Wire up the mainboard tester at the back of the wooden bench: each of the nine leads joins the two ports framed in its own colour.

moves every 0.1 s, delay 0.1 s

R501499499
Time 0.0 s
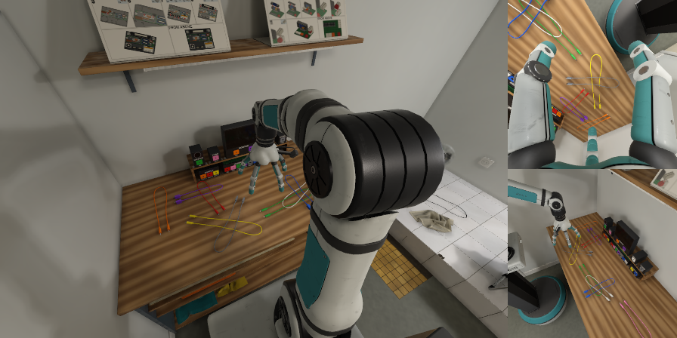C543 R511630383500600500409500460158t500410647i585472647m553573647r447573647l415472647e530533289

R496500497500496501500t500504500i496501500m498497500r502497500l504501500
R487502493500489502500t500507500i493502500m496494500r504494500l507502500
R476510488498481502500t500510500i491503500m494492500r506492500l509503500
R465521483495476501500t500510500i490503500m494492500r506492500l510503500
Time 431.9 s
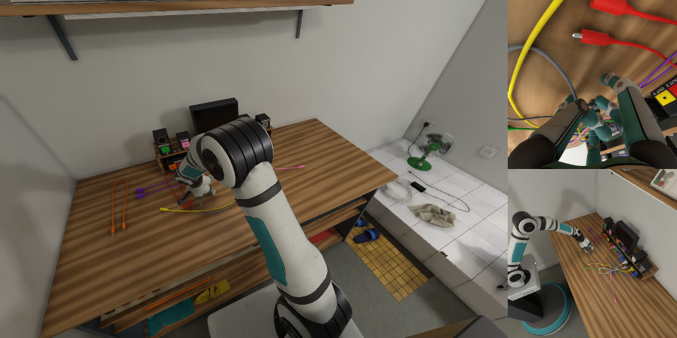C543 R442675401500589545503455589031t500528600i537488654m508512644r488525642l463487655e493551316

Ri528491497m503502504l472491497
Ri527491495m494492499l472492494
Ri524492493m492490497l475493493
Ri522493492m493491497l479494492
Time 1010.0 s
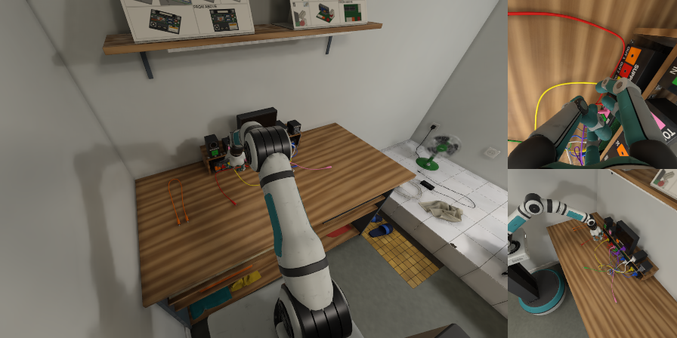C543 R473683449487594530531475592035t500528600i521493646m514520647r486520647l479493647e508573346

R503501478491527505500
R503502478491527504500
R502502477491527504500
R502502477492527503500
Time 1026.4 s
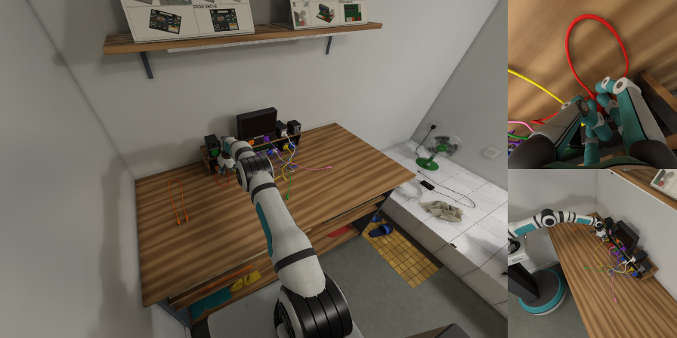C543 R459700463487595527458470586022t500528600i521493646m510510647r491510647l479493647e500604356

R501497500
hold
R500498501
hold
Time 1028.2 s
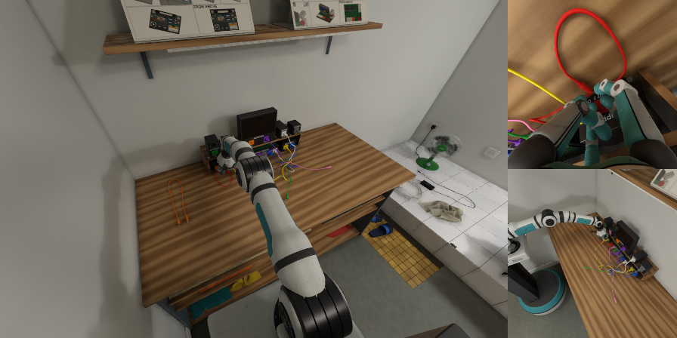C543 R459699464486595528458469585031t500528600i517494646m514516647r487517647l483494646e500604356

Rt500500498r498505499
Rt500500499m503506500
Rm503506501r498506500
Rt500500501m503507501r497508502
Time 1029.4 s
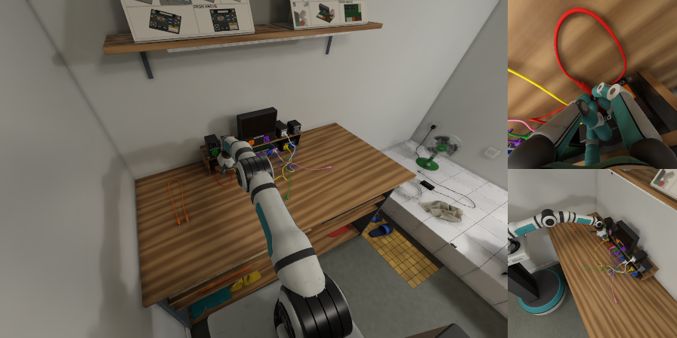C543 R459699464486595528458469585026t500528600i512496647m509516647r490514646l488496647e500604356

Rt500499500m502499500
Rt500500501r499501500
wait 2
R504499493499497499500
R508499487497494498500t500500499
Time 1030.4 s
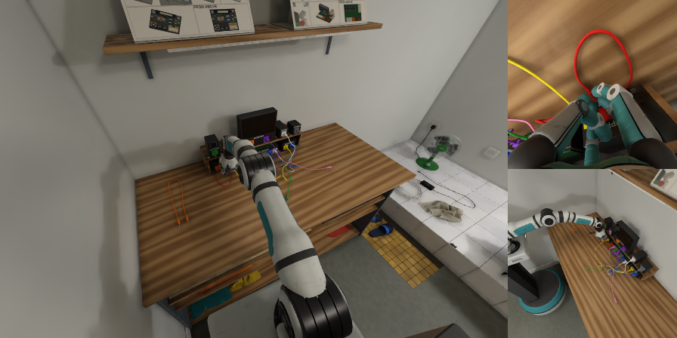C543 R462700460486597521448475582027t500528599i512496647m510514647r489515646l488496647e502603357

R508506499495490496500t500500501
R505506500496494497500
R502505500
R501504499
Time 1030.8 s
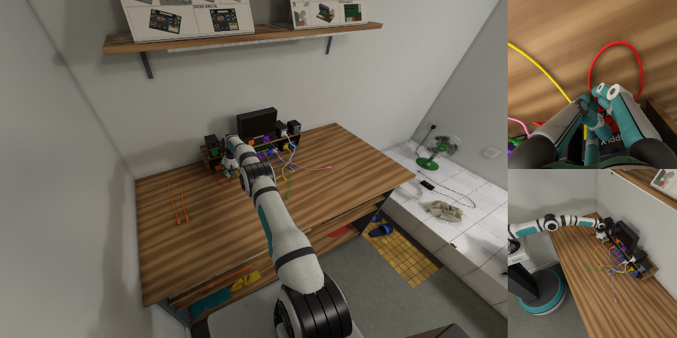C543 R465704458490599510433486573027t500528600i512496647m510514647r489515646l489497647e502614359

Rt500500499
R501501498
hold
hold
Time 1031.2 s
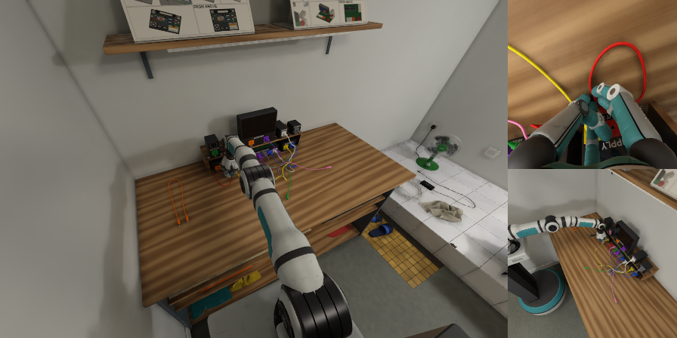C543 R465705458491599509433487573027t500528599i512496647m510514647r489515646l489497647e502616359

Rt500500501
hold
hold
hold
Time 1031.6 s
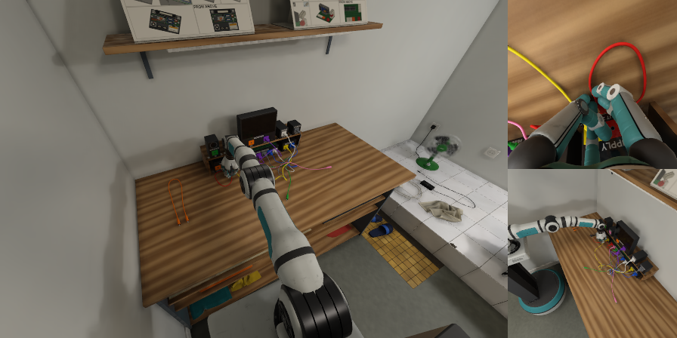C543 R465705458491599509433487573027t500528600i512496647m510514647r489515646l489497647e502616359

hold
R501499498t500500499
hold
hold
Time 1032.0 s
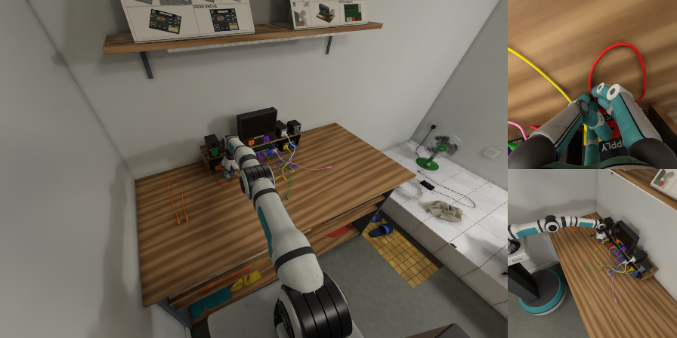C543 R465705458491599509433487573027t500528599i512496647m510514647r489515646l489497647e502615359

hold
Rt500500501m497496500r503496500
hold
Rm497496500r503496500
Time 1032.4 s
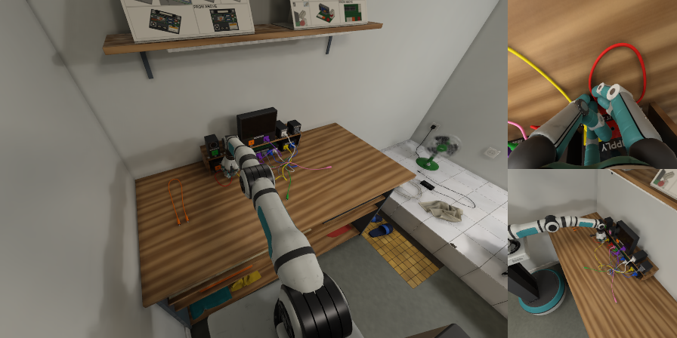C543 R465705458491599509433487573026t500528599i512496647m510514647r489514647l489497647e502615359

Rm497496500r503496500
Rm497496500r503496500
Rt500500499
R501499499500499500500m496495499r504497500
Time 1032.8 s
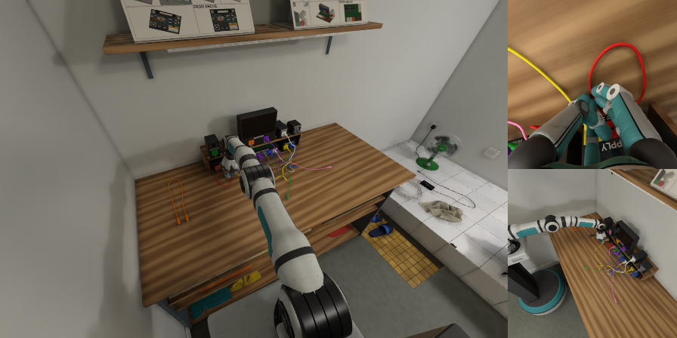C543 R465705458491599509433487573020t500528600i512496647m507510648r492510647l489496647e502615359

Rm495494497r504497499
Rm493492494r505496498
Rr508494496
Rt500500501r509493494
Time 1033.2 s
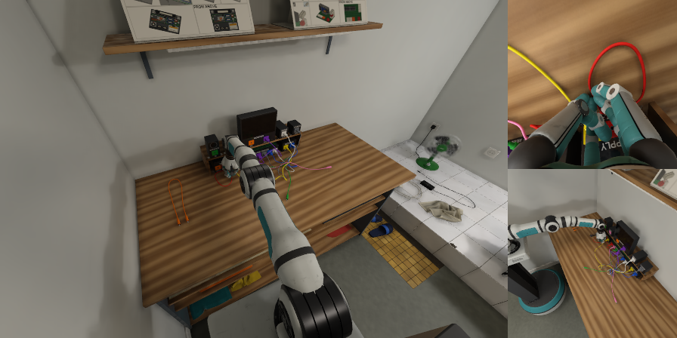C543 R465705458491599509432487572017t500528599i512495647m506508648r493508648l489495647e502616359

hold
hold
R502498497
Rt500500499
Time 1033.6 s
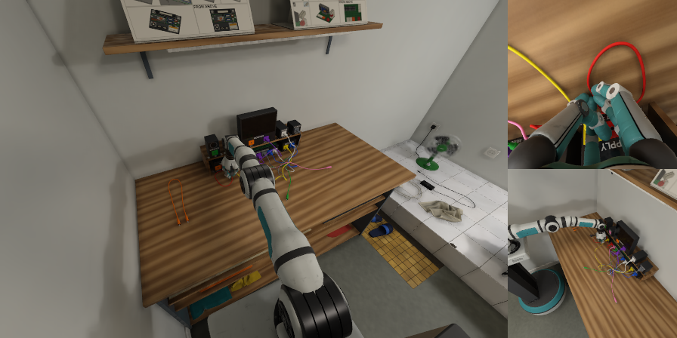C543 R465705458491599509432487572015t500528600i512494647m507506647r494506647l488495647e502616359

R502497495501502500500
R503498492500505500500
R503497488500508500500
R503498484500510500500
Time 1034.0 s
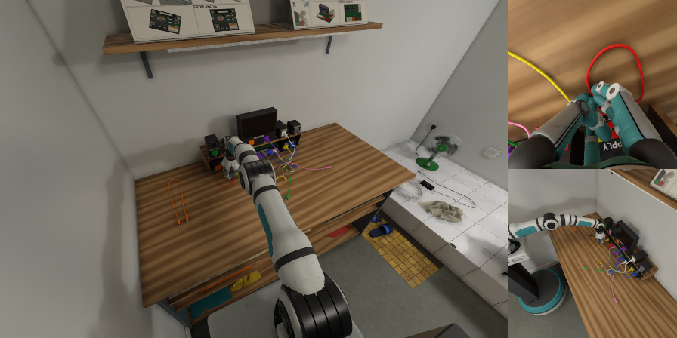C543 R466705456491599510435487574015t500528599i512494647m507506647r494506647l488494647e502610358

R503497480500512500500t500500501
R504498478500513500500
R504499478500513500500
R504499480500512500500
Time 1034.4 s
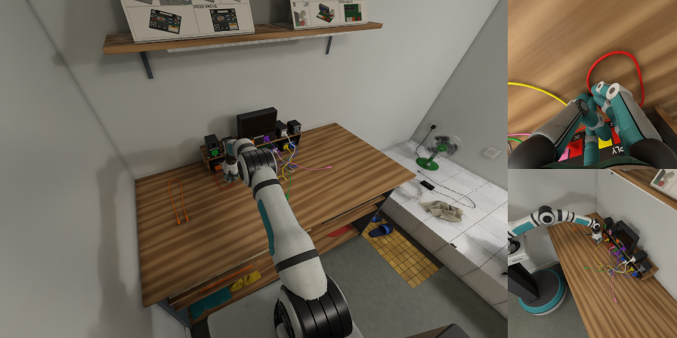C543 R467704448493599512450486586015t500528600i512494647m507505647r494506647l488494647e502597355

R503499484500509500500
R503499489500506500500
R502499494
hold
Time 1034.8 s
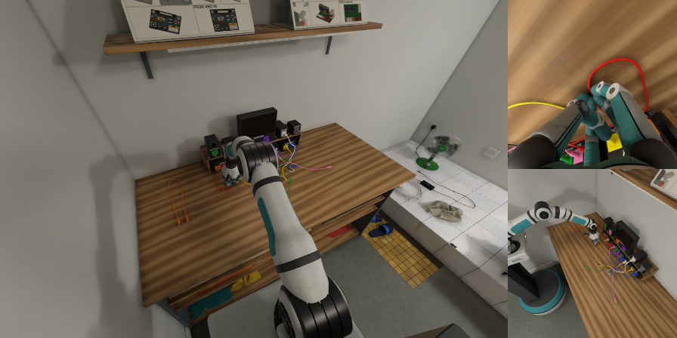C543 R468704442495599513461486591015t500528600i513494647m507505647r494506647l488494647e502589352

hold
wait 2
Ri505500500m503504500r497504500l495500500
Rm503504501r497504501
Rt500500499i505500500l495500500
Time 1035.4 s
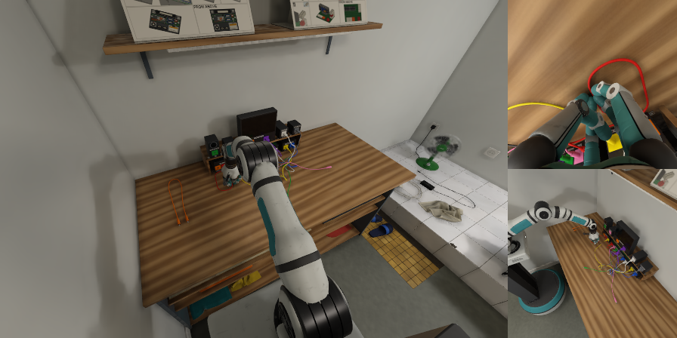C543 R468704442495599512461487591015t500528600i513494647m508506647r494507647l487494647e502589352

Ri505500500m502504500r497504500l495499500
Ri505499500m502505500r498504500l495499500
Rm501505500r498505500
Ri502499499m501505500r498505500
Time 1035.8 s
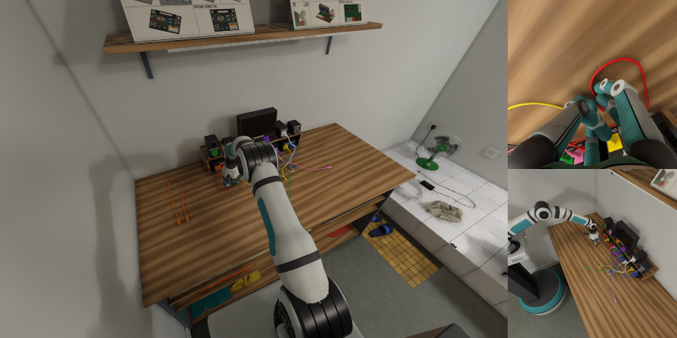C543 R468704442495599512461487591022t500528599i519494647m510511647r491511647l481494647e502589352

Rt500500501m502505500r497504500
Rm502504500r497504500
Rm503504500r497504500
Rm502503499
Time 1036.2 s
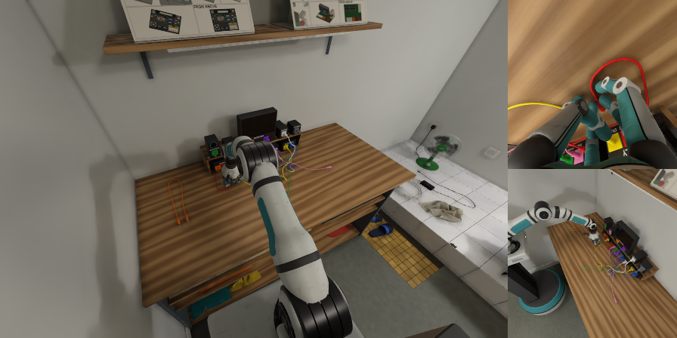C543 R468704442495599512461487591030t500528600i521493646m512516647r488516647l479493647e502589352

Rt500500499
R501499499500501500500m501502500r499502500
R499498501500506500500
R498497502501512501500
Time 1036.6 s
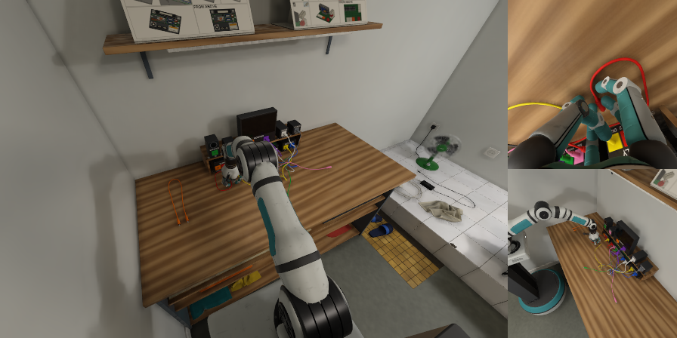C543 R468704442495599512461487591034t500528600i521493646m514519646r486519647l479493647e502589352

R497497503501515501500
R497498503501515500500t500500501
R498501502501511500500
R499502501500506500500
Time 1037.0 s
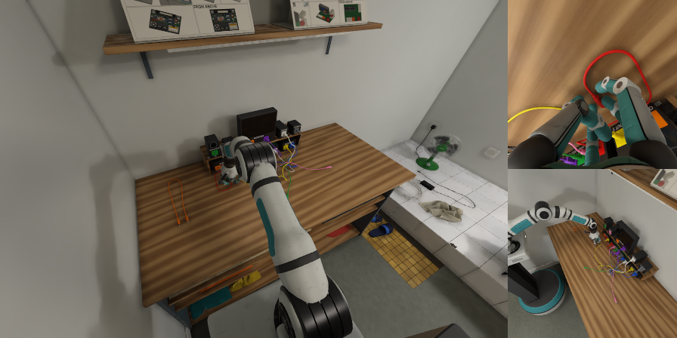C543 R467704443496599514478486596035t500528599i521493646m514520647r486520647l479493647e500590352

R501501500500502500500
R501501499
hold
hold
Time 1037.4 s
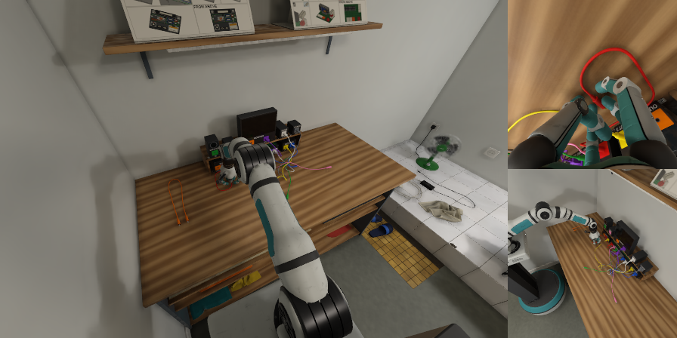C543 R467705443498599514486485598036t500528600i521493646m514520647r486520647l479493647e500591352

hold
hold
Rm497496500r503496500
hold
Rm497496500r503496500
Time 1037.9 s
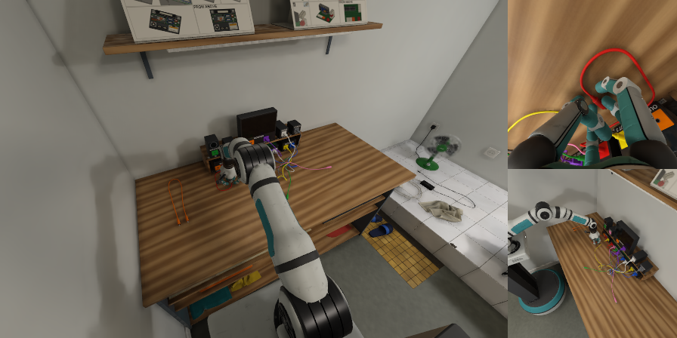C543 R467705443498599514485485598035t500528600i521493646m514519647r486520647l479493647e500591352

Rm497496500r503496500
Rt500500501m497496500r503496500
Rt500499500m497496499r503495499
Rm497496500
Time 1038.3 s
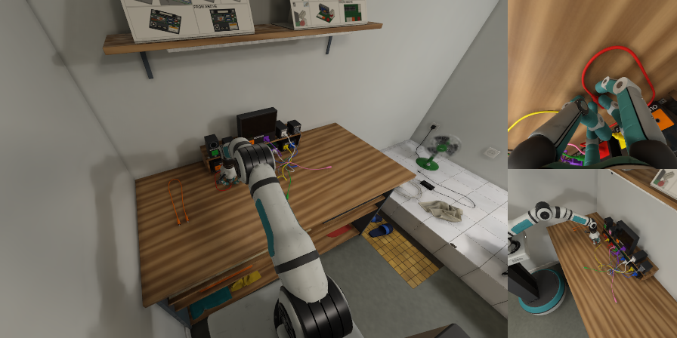C543 R467705443498599515485485598028t500528600i521493646m511515647r489515648l479493647e500591352

Rm497496500r504496499
Rm496497500r506497499
Rm494497498r507497498
Rm492497496r508497497
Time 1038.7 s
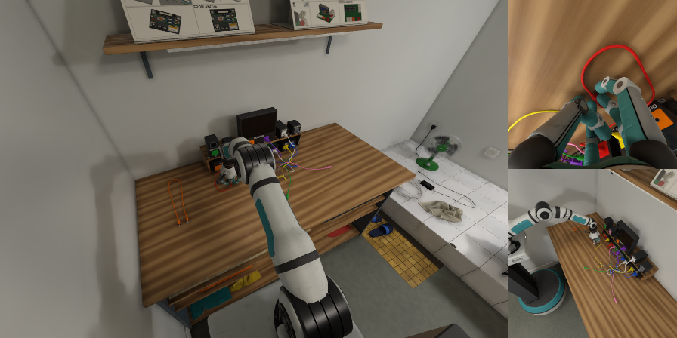C543 R466705443498599515485485598023t500527600i521493646m510511648r490512648l479493647e500591352

Rt500500499m493500497r509498496
hold
hold
hold
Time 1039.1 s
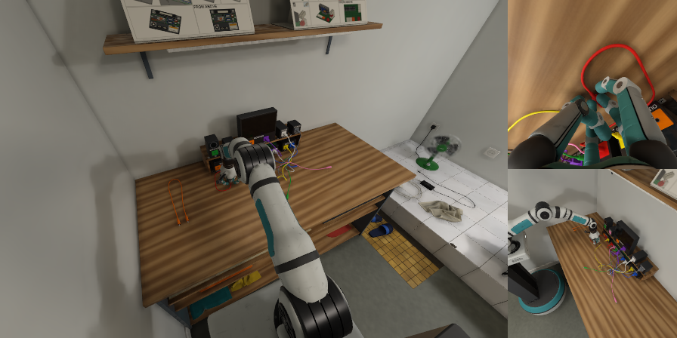C543 R466705443498599515485485598022t500527600i521493646m510511647r490511647l479493647e500591352

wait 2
R501499500
Rt500501501m497501499r502501499
R501498500m495501498r503502498
Rm494502498r503503499
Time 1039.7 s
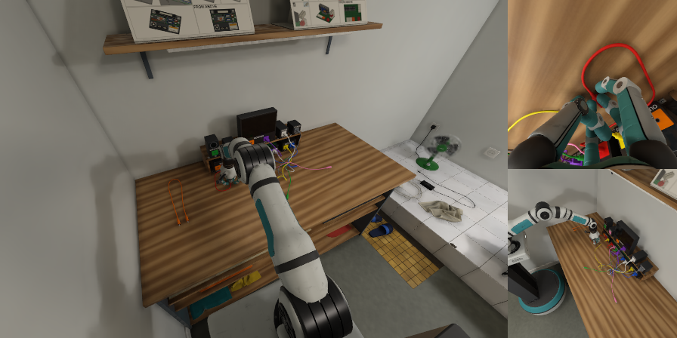C543 R467705443498599514485485598022t500528599i521493646m510511647r490511647l479493647e500591352

R501497499t500500499m492501497r506503498
R501497499m491500497r508501498
Rm490498497r510499497
R501497500
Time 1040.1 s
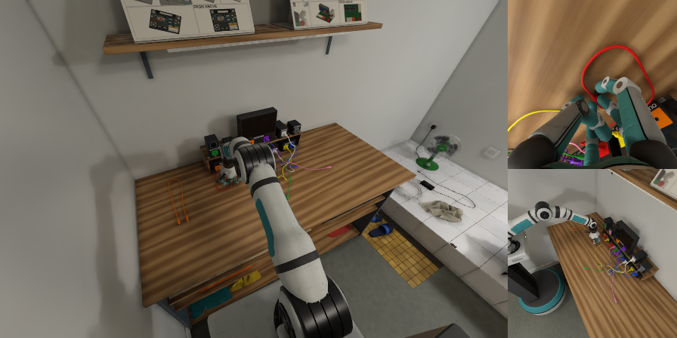C543 R467704443498599515485485598026t500528599i521493646m509513647r489514647l479493647e500590352

R501496500
R501496499
R501495499
R501495499
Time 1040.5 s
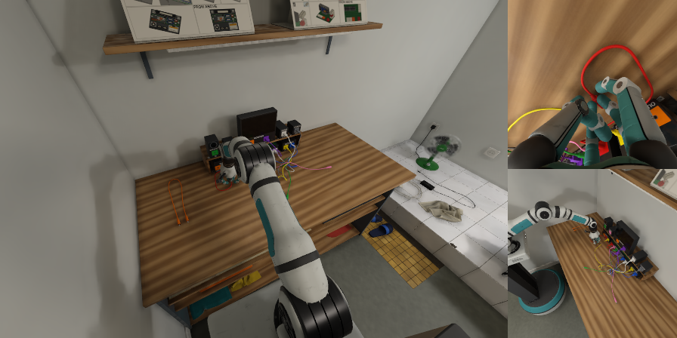C543 R467703443498599515485485598025t500528599i521493646m509513648r489514648l479493647e500590352

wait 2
R501499499
hold
R501499500
R500498505502495501500
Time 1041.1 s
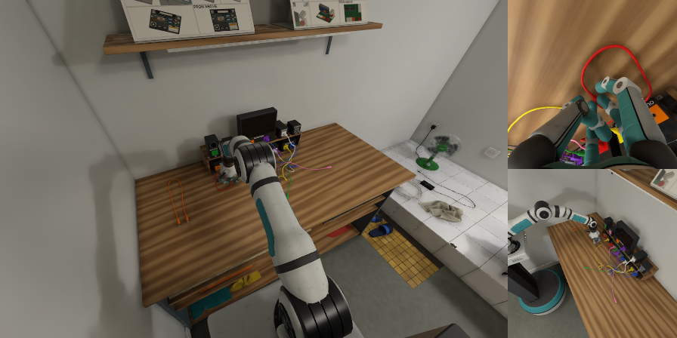C543 R467702443498599515485485598025t500528599i521493646m509513648r489514648l479493647e500589352

R499497511503490501500
R497495516504487501500
R494492520504486502500
R493492522504487502500
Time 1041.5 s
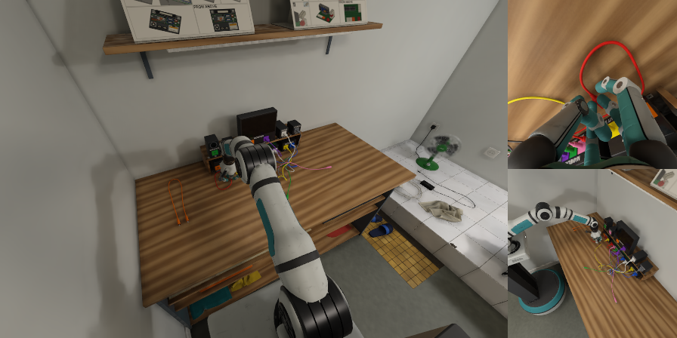C543 R466702448495598518474482595025t500528599i521493646m509513648r489514648l479493647e501591353

R492494521504489501500
R493496517503492501500
R494497514502495501500
R496498510
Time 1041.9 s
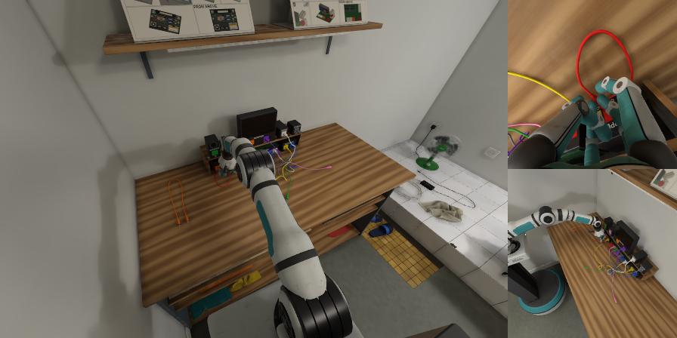C543 R462699458490597521458476588025t500528599i521493646m509513648r489514648l479493647e501598355

R497499506
R498499504
R500499502
R500498501
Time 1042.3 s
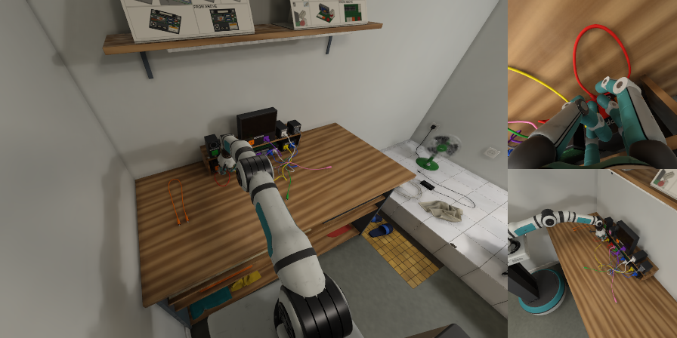C543 R460699461489597521457476587025t500528599i521493646m509513648r489514648l479493647e500604356

hold
R501499499
hold
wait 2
R501499500
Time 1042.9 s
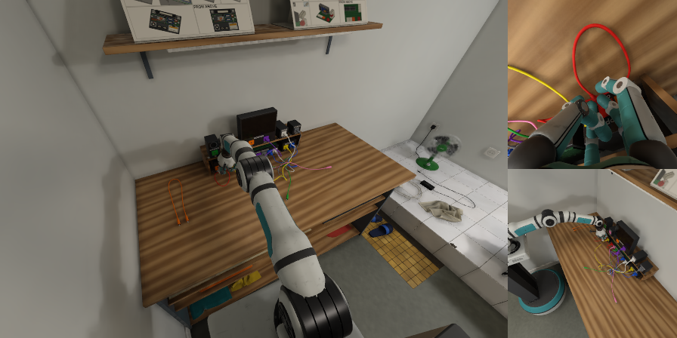C543 R460699461489597522458476587025t500528599i521493646m509513648r489514648l479493647e500605357

R500500501
hold
R500499500
hold
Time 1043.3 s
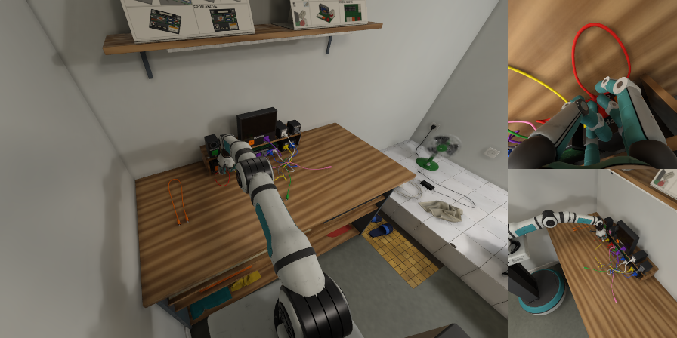C543 R460700461489597522458476587025t500528599i521493646m509513648r489514648l479493647e500606357

R501498500
Rm499497498r505495498
Rm498496497
Rm497496497r506496498
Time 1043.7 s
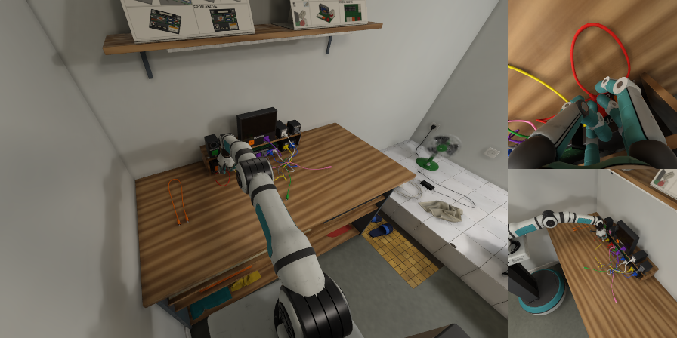C543 R460699462489597522458476587024t500528599i521493646m510512647r490513647l479493647e500606357

Rt500500501m494497497r508497498
Rm492499497r508498497
Rm490500498r509499497
R500499499502500501500
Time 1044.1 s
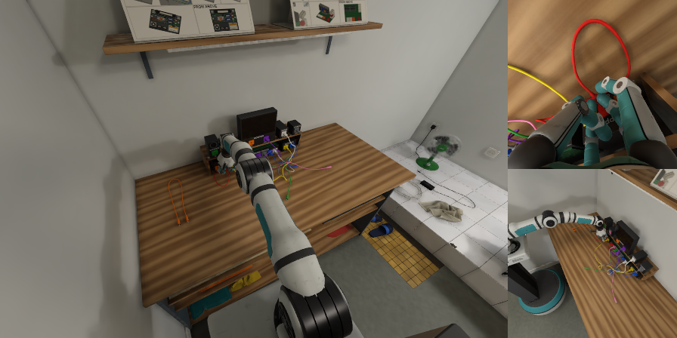C543 R460699462489597522458476587022t500528600i521493646m511510646r491510647l479493647e500606357

R500499499503500502500
R501498498504500502500
R502498499504500502500
R501497499504500502500
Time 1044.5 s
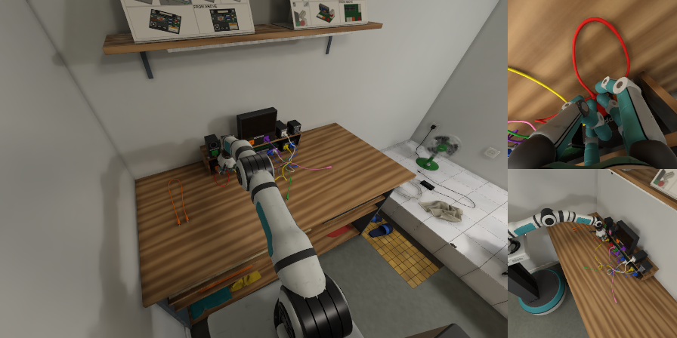C543 R460699462487596526458471586022t500528600i521493646m511510647r491510647l479493647e501602356

R501498499503500502500
R501498499503500502500
R501499499504500501500
hold
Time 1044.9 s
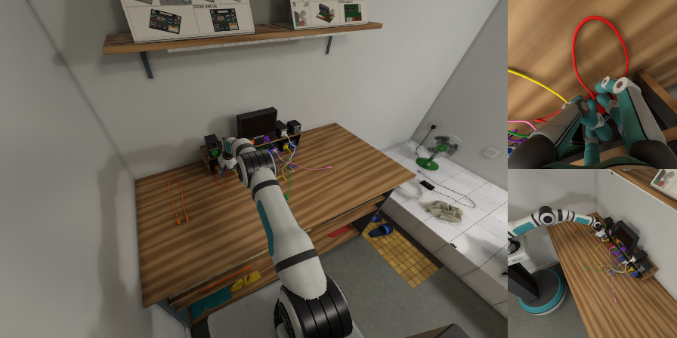C543 R460699462485594530459466585022t500528600i521493646m511510647r491510647l479493647e501598355

hold
hold
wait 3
R502498497
R503498495498500500500
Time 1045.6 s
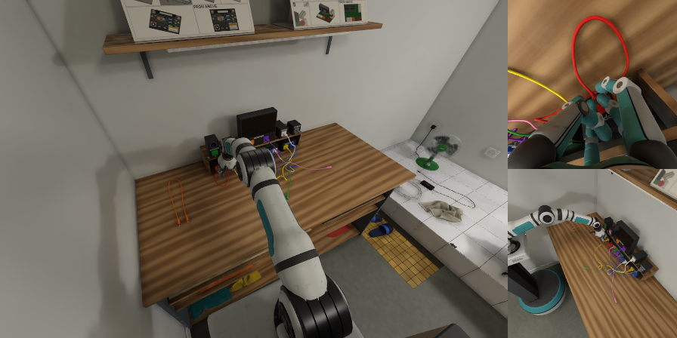C543 R459699462484593532459464584022t500528600i521493646m511510647r491510647l479493647e501596355

R503497493496505499500
R503496490495511498500
R504494488495516498500
R505494488495518498500
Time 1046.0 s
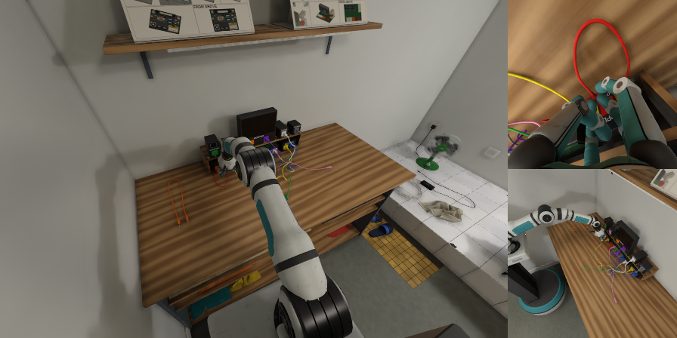C543 R460698459488595529465469588022t500528600i521493646m511510647r491510647l479493647e500595354

R507495489495518499500
R507496490495518499500
R508496491495519500500
R508496492495519500500
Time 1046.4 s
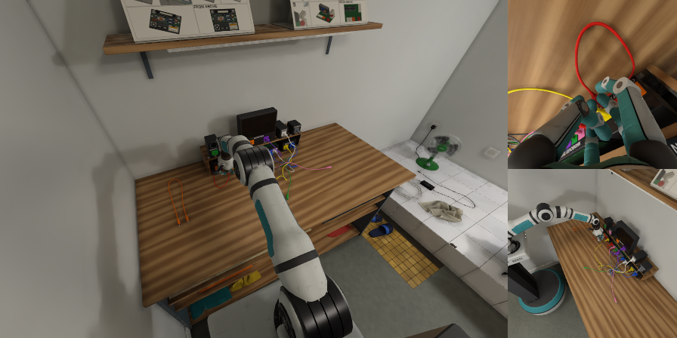C543 R463696454497597524490476597022t500528600i521493646m511510647r491510647l479493647e499593353

R509496493495519500500
R509496494496518500500
R510497496497518501500
R511498497497518501500
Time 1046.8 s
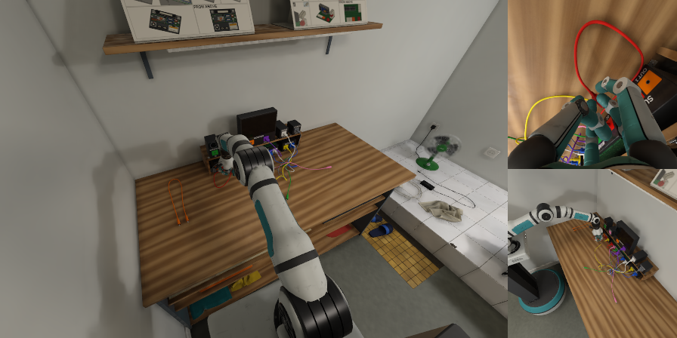C543 R466695451503599517517483597022t500528600i521493646m511510647r491510647l479493647e499593353

R511499498497519501500
R511499499498519501500
R512499500498518501500
R512500501498518501500
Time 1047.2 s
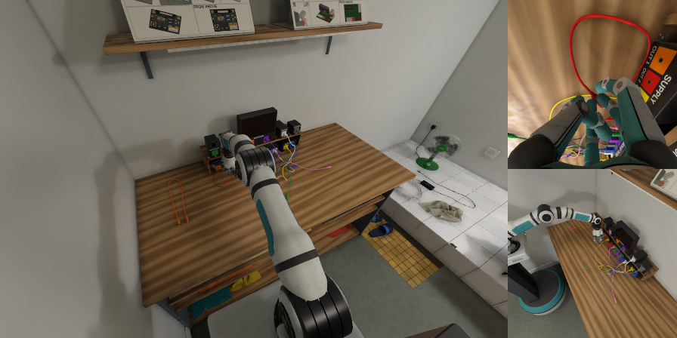C543 R471695451505599512544487589022t500528600i521493646m511510647r491510647l479493647e501595354

R512500502498518501500
R512500503498518501500
R513501504499519502500
R512501504499519502500
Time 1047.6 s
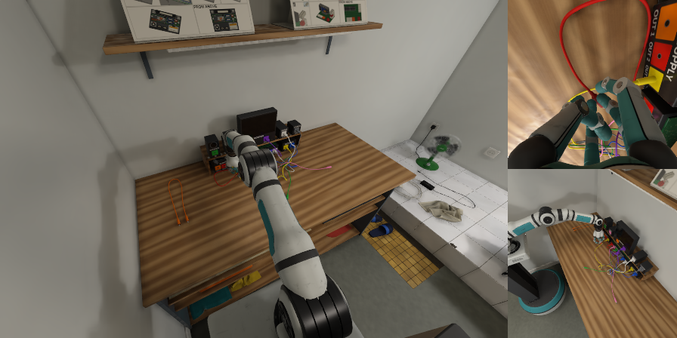C543 R476695452507600507567490574022t500528600i521493646m511510647r491510647l479493647e503599356

R511500504499517502500
R511500504499516502500
R509500504499514501500
R507501503500512500500
